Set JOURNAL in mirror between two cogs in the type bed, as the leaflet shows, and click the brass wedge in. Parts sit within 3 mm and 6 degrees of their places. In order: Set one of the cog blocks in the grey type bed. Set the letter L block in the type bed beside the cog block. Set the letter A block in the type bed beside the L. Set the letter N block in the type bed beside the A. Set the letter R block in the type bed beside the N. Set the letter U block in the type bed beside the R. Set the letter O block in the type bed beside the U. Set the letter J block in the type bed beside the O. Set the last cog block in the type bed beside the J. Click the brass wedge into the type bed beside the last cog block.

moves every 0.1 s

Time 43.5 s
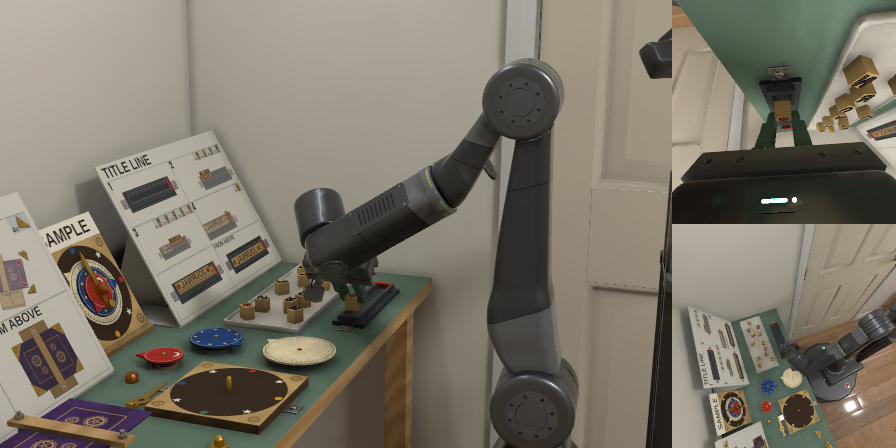C515 R508639653523574563406499534021e563545584

R500510499
R500507499
R500504498
R499503498500500500515
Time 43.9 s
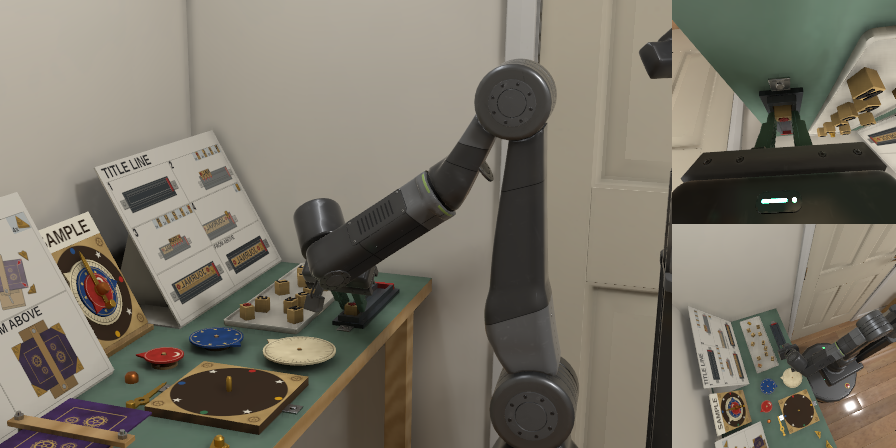C515 R508642653523574563406499534021e561545584

hold
hold
hold
hold
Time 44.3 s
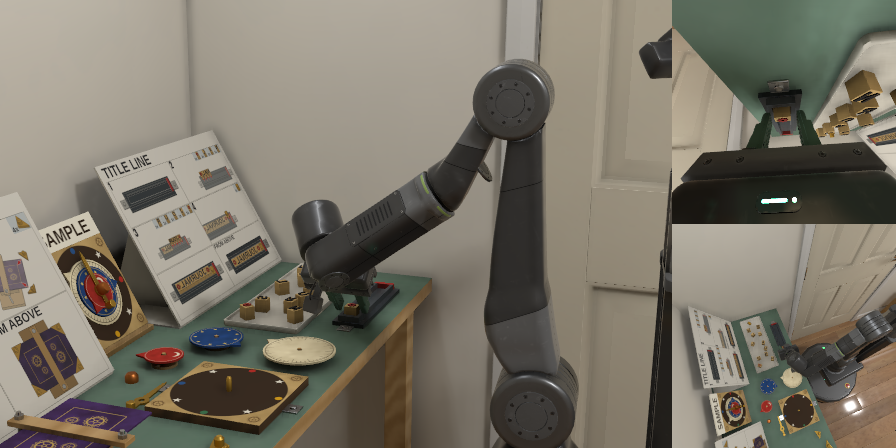C515 R508642652523574563406499534035e561545584

hold
R501498499
R502494499
R501488500
R500484501
